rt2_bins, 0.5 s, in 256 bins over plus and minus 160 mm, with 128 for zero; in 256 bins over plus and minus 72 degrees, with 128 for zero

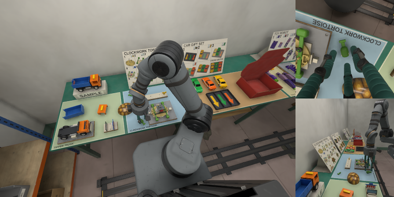R 356 115 47, 0 0 -100, -87 50 0, 40. Base. Head -13 54. Camera 11 152 767, 57 -14 -81, -23 -97 0

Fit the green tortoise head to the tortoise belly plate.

0 128 128 107 128 128 129 174 128 128 128 128 128
